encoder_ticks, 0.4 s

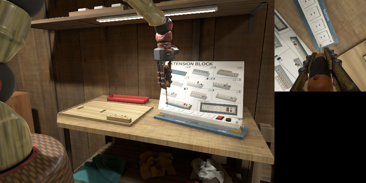R joints 3 26 22 69 0 58 -74, 739 -43 964, 8 -1 -100, -94 33 -8, 27. Torso joints 140. Base. Camera -48 -530 1130, 74 64 -21, 65 -76 -2
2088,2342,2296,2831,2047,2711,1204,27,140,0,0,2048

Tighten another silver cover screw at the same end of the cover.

2087,2338,2298,2837,2045,2709,678,0,140,0,0,2048
